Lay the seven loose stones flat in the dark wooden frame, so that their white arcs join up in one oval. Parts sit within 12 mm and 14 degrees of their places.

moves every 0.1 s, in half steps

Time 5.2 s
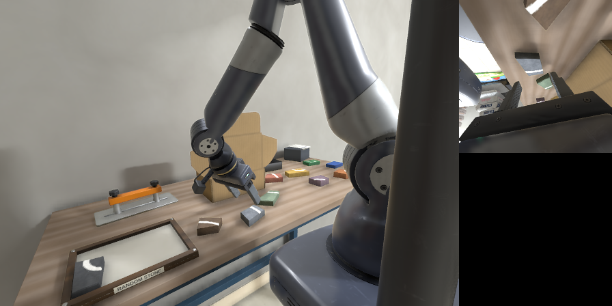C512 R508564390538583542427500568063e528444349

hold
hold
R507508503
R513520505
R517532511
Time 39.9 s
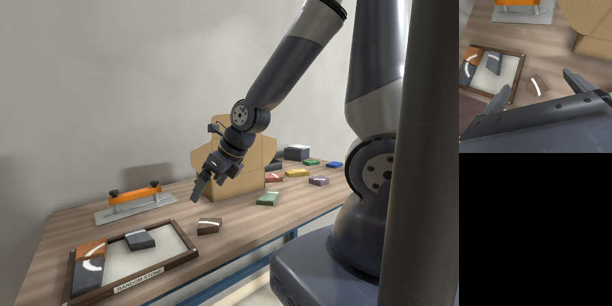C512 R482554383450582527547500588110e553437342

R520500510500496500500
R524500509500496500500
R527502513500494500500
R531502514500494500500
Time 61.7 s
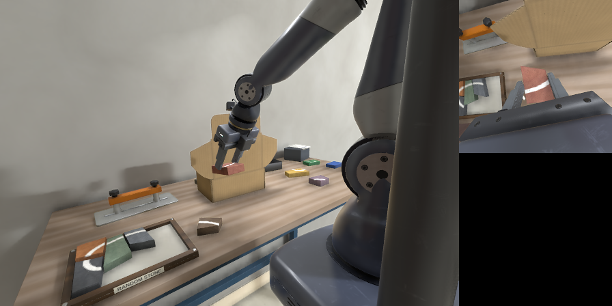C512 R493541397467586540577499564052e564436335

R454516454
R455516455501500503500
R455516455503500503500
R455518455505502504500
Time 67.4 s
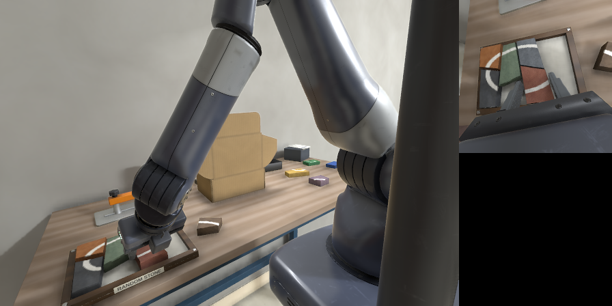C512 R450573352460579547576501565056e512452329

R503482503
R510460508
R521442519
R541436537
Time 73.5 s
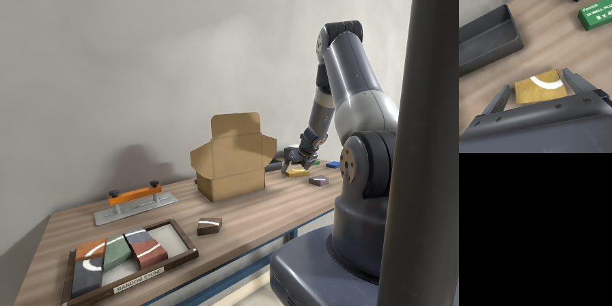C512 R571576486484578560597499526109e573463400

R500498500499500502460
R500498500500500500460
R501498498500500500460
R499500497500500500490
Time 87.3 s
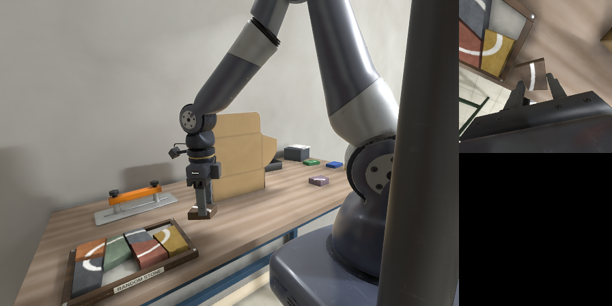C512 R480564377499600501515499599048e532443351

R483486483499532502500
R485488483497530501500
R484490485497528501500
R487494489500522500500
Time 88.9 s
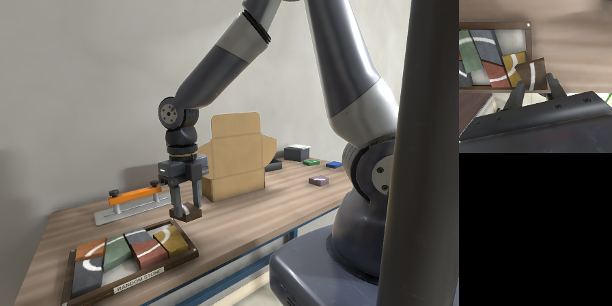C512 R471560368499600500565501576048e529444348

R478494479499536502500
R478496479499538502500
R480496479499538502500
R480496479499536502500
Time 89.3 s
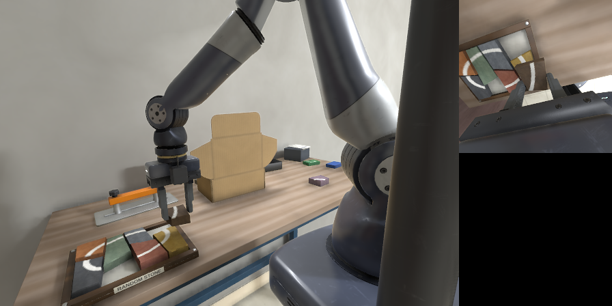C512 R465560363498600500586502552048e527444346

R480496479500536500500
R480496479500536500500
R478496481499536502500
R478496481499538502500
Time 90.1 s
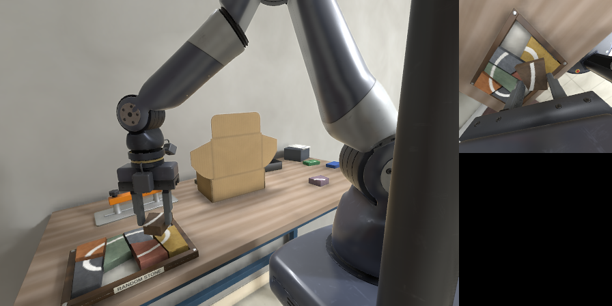C512 R455559354497600500600503498048e521447343

R480500479499538502500
R478500479500538500500
R478500479500536500500
R478500479501536503500
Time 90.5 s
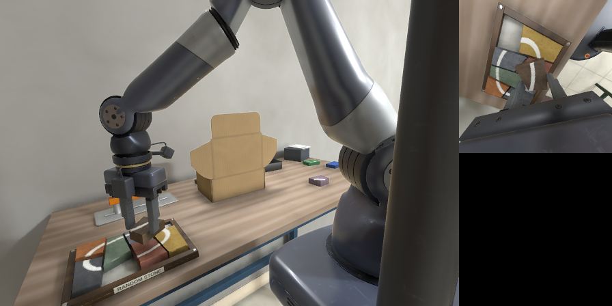C512 R450560349497600501595503470048e518449341

R479500481501536503500
R480502479500538500500
R479502481500538500500
R479504481500536500500
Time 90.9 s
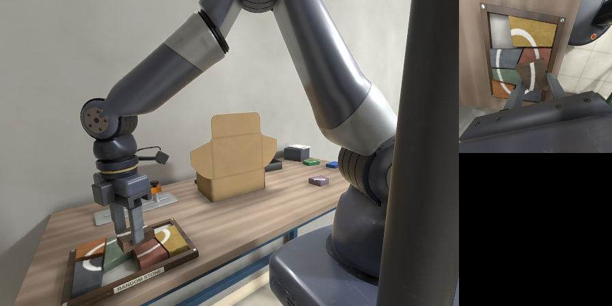C512 R445561344497600502583504444048e514451339

R480506479499536502500
R480508479499536502500
R481514482502530501500
R483518483502522501500
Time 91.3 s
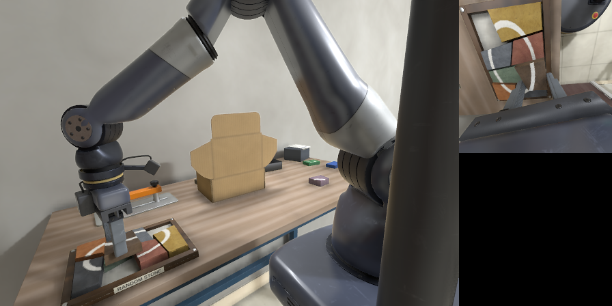C512 R440564340497600503567504426048e510454337

R489518489500512500500
R497512497
hold
hold
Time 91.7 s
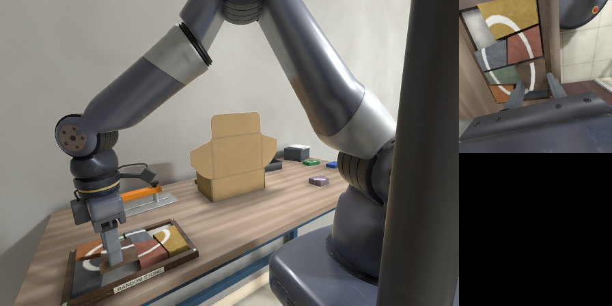C512 R439566339497600503565504424048e507456337

hold
R501500498
R501502498
R501504498
R503506499
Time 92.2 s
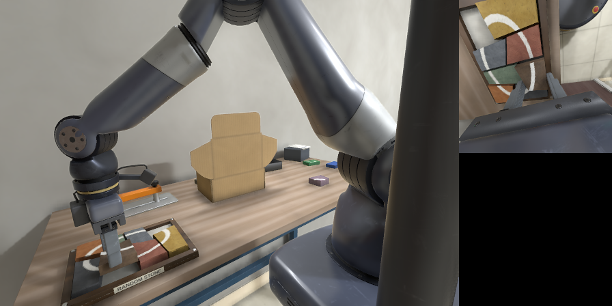C512 R439567339497600503565504424048e507456336

R502508501
R502508501
R502506501
R502508501
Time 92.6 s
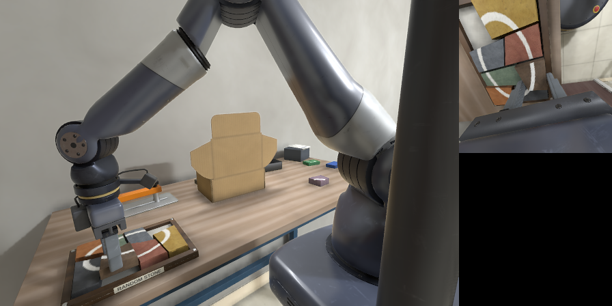C512 R439569339497600503565504424048e506457336

R502508501
R502508501
R503506499
R503506499
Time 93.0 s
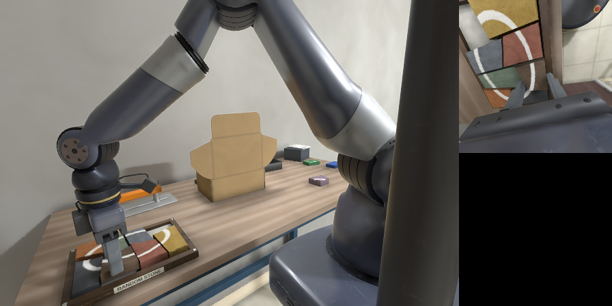C512 R439572339497600503565504424048e505458336

R502508501
R502508501
R502506501
R502504501
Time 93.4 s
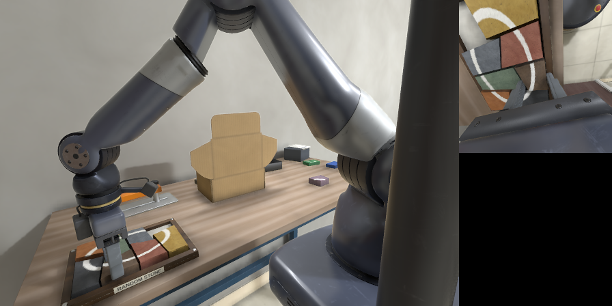C512 R439573339497600503565504424048e504459336

R502502501
hold
R504500500
hold
hold
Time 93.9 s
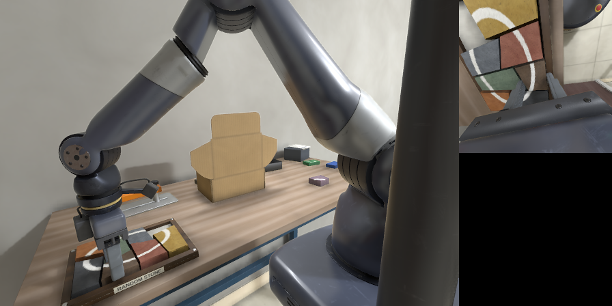C512 R439574339497600503565504424048e504459336

R502502501500500500510
R502502501500500500504
hold
R502496501
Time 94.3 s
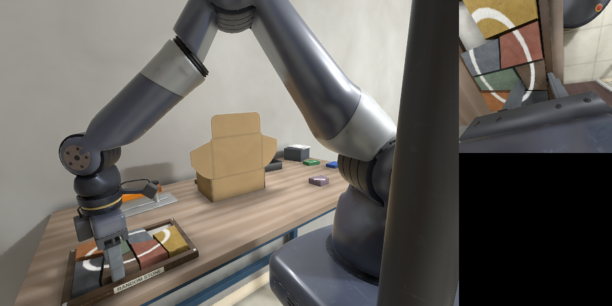C512 R439574339496600503565505424052e504459336

R502488501
R506470507
R516452515
R536448533503502497500
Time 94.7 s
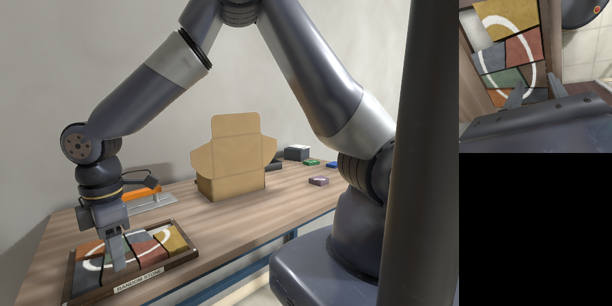C512 R440568340497600503565504424052e507456337

R558456555505504493514
R569466570505504491500
R574474574508502490500
R576480575508502490500
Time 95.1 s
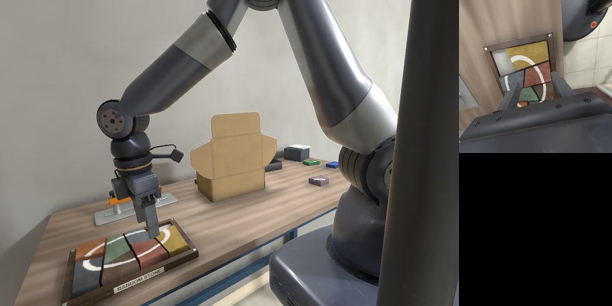C512 R452561352502600507563504423066e518449341

R576484575506504490500
R576486575506504490500
R576486575508504490500
R578486575508504490500
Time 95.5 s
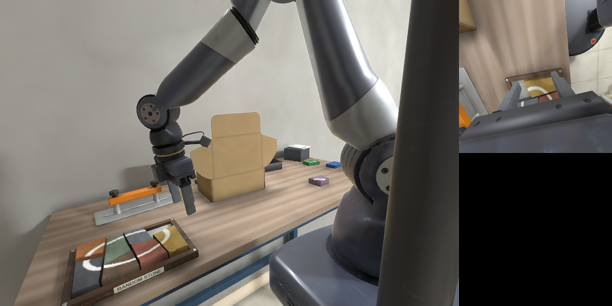C512 R470557370510599512561504421066e527445346

R578488575508504490500
R578488575506502490500
R578488575506502490500
R581490572508504490500
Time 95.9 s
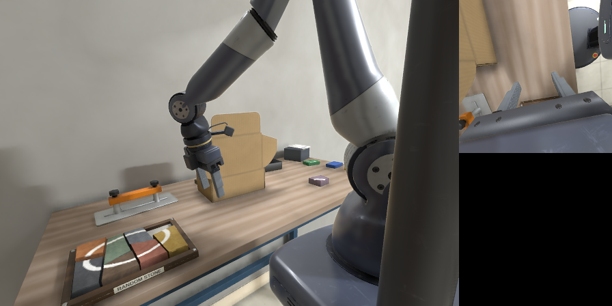C512 R487555387517597516560503420066e534442350

R582492571508504490500
R583492567508504490500
R586496566506504490500
R587498564506502490500
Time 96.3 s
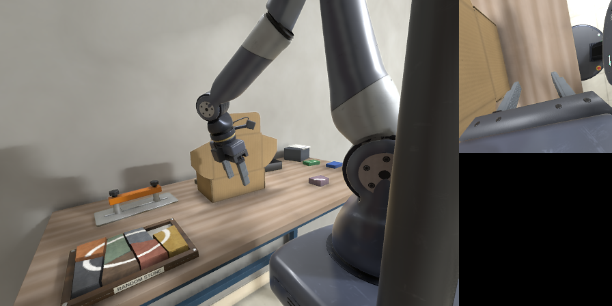C512 R505554402525595520557503418066e541441353

R588500560506502490500
R592500557508504490500
R592504555509504488500
R592506555507504488500
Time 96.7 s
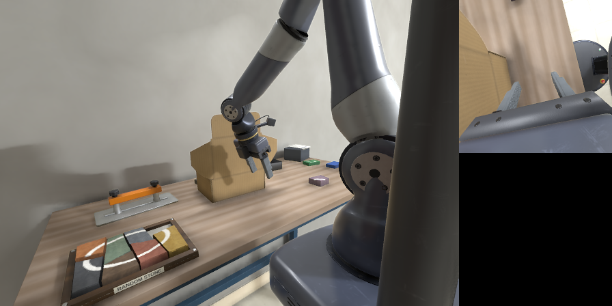C512 R525554414533591524555502417066e545440356

R593506553506504490500
R596506552506504490500
R594506551506504490500
R593508553506502490500
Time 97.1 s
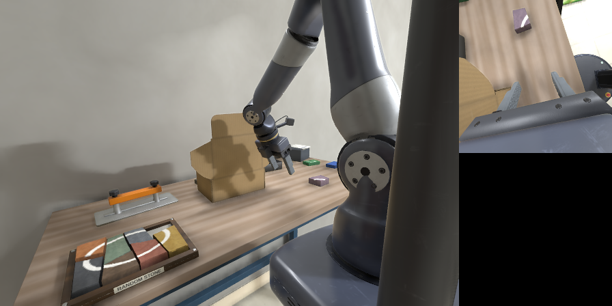C512 R546556426540588526553501415066e549441362

R594508551508502490500
R594508551508504490500
R592510555507504488500
R587512557507504488500
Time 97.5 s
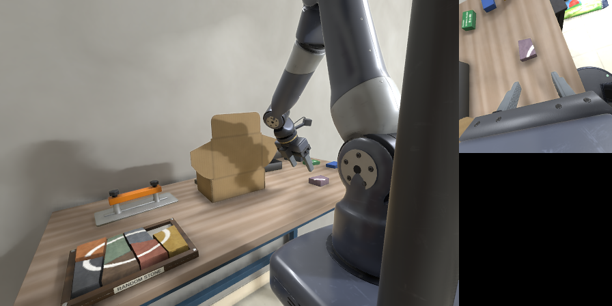C512 R566558437548583529551501414066e553443370

R583516556506502490500
R565518549505502493500
R544520541504502495500
R526516527
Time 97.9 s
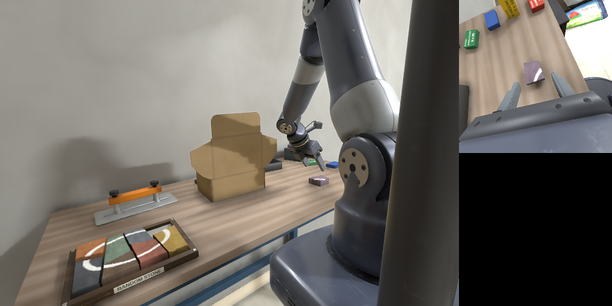C512 R580562448553579531549501413066e557448380

R513510516
R503504508
R501502503
hold
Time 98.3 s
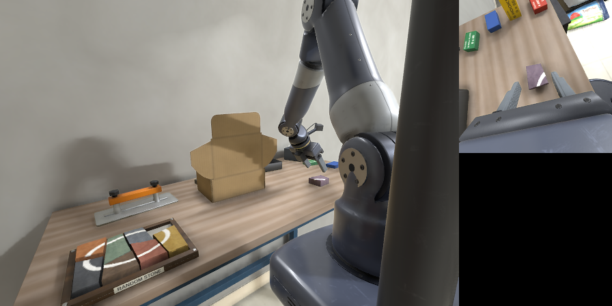C512 R582563450553579531549501413066e558449382

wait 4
R499500497
hold
hold
R506506502
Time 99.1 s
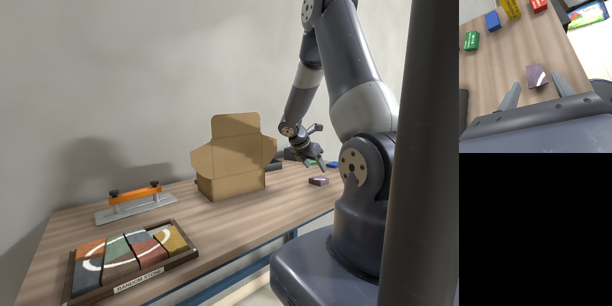C512 R582563450553579531549501413066e557449382

R512518507
R521530512
R524534516
R524532516
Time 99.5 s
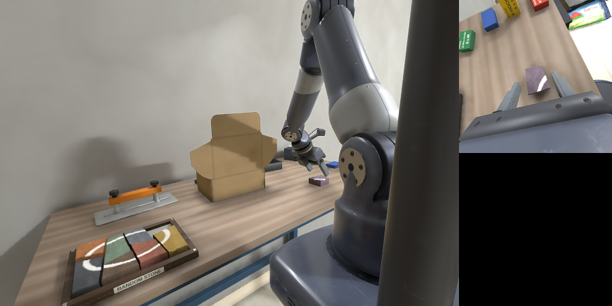C512 R586569452553579531549501413066e559453388

R522528511
R515520506
R507510503
hold
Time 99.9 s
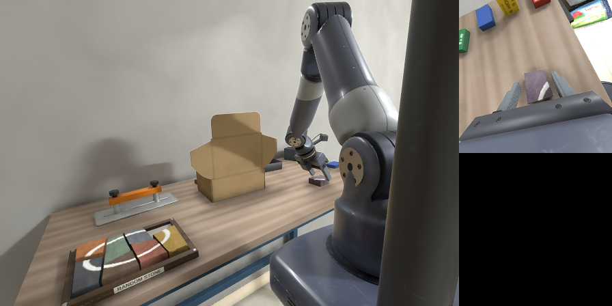C512 R589574454553579531549501413066e560456392

hold
R501500498501500498460
R501500498500500500460
R500498500500500500460
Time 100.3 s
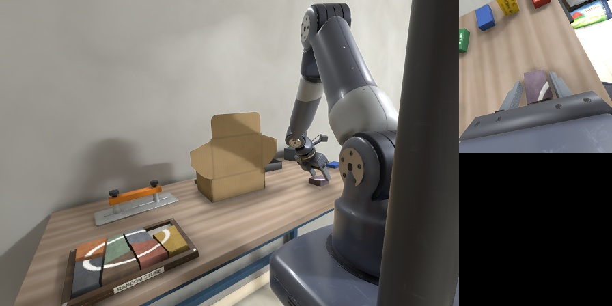C512 R589574454553579531549501413055e560456392

R502498501500500500460
R500498500500500500490
R501498498500500500490
R501498498500500500490
R501492498
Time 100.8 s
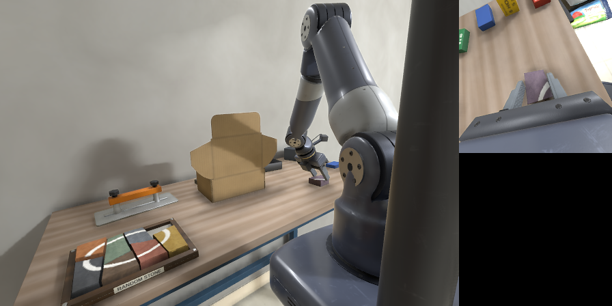C512 R589574454553579531549501413049e560456392

R499480497
R496462494
R489446485
R475442471500498500500
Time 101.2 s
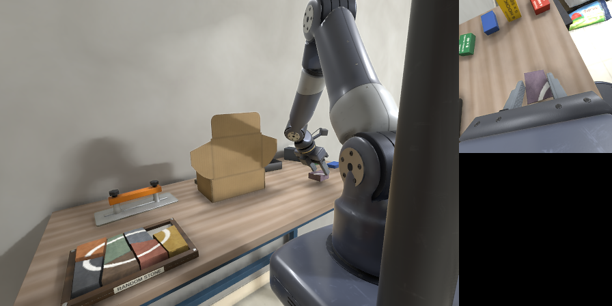C512 R588566453553579531549501413049e560451386

R464448460
R467464464
R478480474
R488492487500500500500
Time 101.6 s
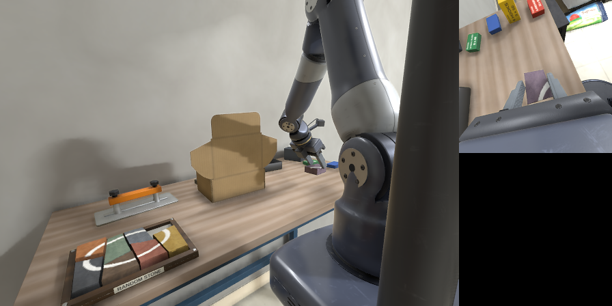C512 R582559446553579531550501413049e558446376

hold
hold
R503498499
hold
hold
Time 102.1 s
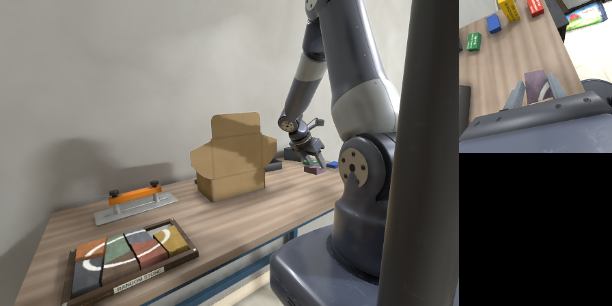C512 R581558445553579531550501413049e558446376

R490494487
R478490474500498500500
R457484455
R440482440500498500500
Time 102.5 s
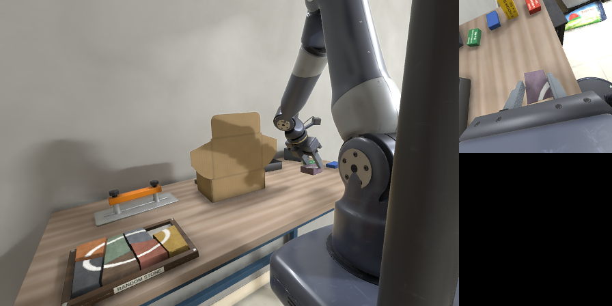C512 R574556438553579532551501414049e556444371

R428482431500498500500
R422486431500498500500
R415492437500496500500
R412496440
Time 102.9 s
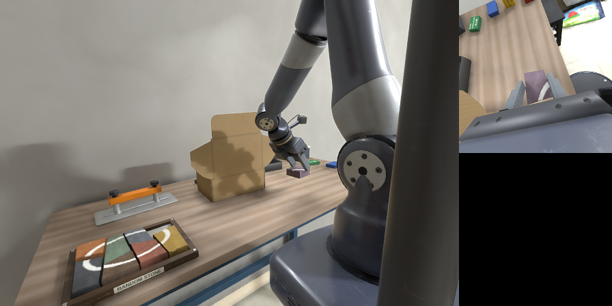C512 R556554424552578534553501415049e551441361

R410498446499498502500
R406500449499498502500
R403502452500498500500
R402504453498498499500
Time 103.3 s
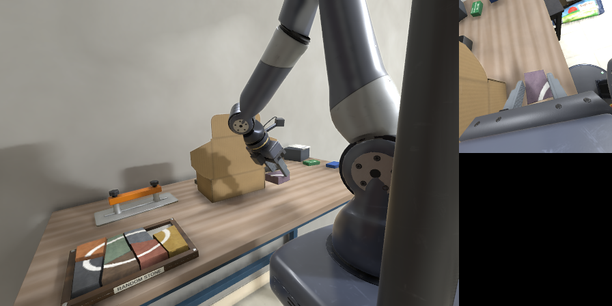C512 R535554413552578535554501416049e543441357

R403506458497496501500
R401508457
R403506458500498500500
R401506457500498500500
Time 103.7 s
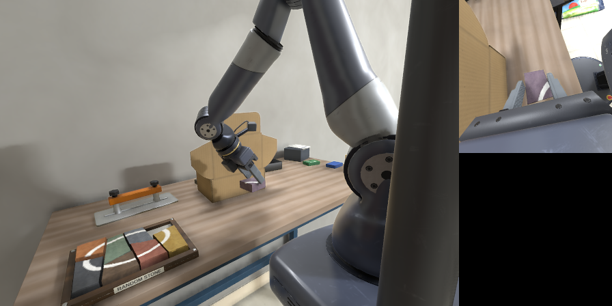C512 R514555404551579535556501417049e532444355

R401508457
R403508458499496502500
R402506460
R401506457500498500500
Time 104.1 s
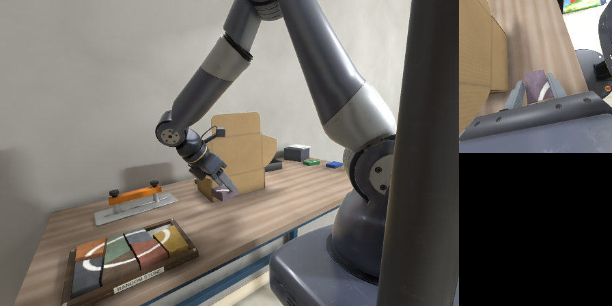C512 R495557395550579536558501418049e520449353

R401506457500498500500
R403506458500496500500
R403506458
R405510459499496502500
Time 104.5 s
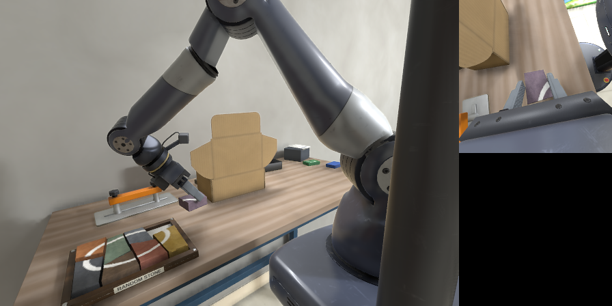C512 R470559385549579537559500420049e507457349

R406514459
R414516462500498500500
R430520471500498500500
R452522479
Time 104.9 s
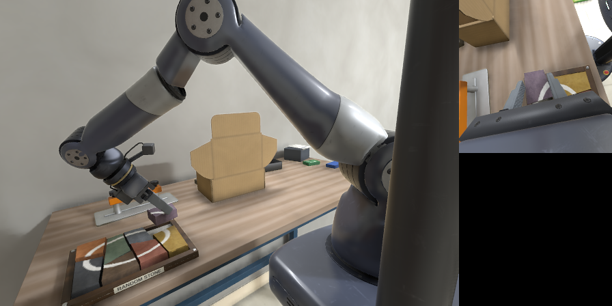C512 R453563377549579538561500421049e495468346

R476516491
R491512495
hold
hold
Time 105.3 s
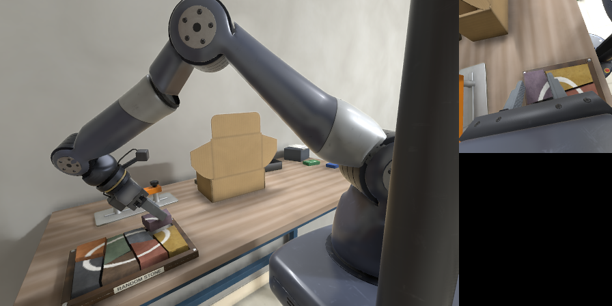C512 R450565376548579538561500421049e492472345

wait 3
R504496501
hold
hold
R502498501
hold
hold
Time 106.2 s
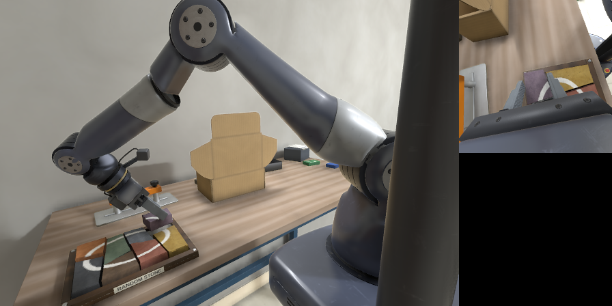C512 R451565377548579538561500421049e492472345

R503500499
R503502499
R503504499
R503506499
